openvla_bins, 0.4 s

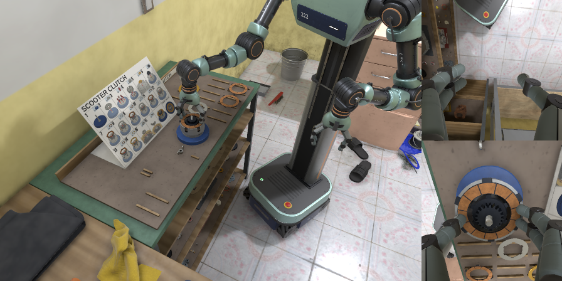R -85 -100 1271, 0 70 71, -90 -32 31, 75, tips 0 -48 146, 12 44 147, -12 44 147. L 435 12 1080, 1 70 71, 91 29 -30, 78, tips 0 48 145, 12 -47 147, -12 -47 147. Base. Camera 940, -1 -70 -71

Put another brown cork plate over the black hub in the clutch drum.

128 128 128 128 128 128 161 128 118 128 128 138 128 128 138 128 128 128 128 128 128 128 159 128 128 128 128 128 128 128 128 128 128 128 128
